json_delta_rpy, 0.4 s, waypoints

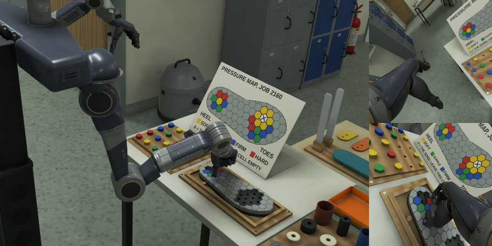R 494 -282 896, 0 0 -100, 86 50 0, 22, tips 16 21 108, 16 73 110, 6 44 74, -10 40 66, -21 39 60. L 474 249 1170, 0 0 -100, -100 0 0, 96, tips 15 12 123, 21 -106 124, 4 -106 125, -13 -107 122, -28 -104 102. Base. Camera -508 -1211 1846, 58 65 -49, 76 -64 6

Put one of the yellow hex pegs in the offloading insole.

{"right": {"position": {"x": -9.5, "y": 136.3, "z": -2.0}, "rotation": {"roll": 0.0, "pitch": -0.3, "yaw": -2.4}, "thumb": {"thumb_x": 0.0, "thumb_y": 0.1, "thumb_z": -0.9}, "index": {"index_x": 0.1, "index_y": -0.3, "index_z": -1.3}, "middle": {"middle_x": -0.2, "middle_y": 0.1, "middle_z": -0.2}, "ring": {"ring_x": 0.0, "ring_y": -0.1, "ring_z": 0.0}, "little": {"little_x": 0.2, "little_y": 0.0, "little_z": 0.0}}, "left": {"position": {"x": -1.1, "y": 1.3, "z": 0.2}, "rotation": {"roll": 0.0, "pitch": -0.1, "yaw": 0.0}}}
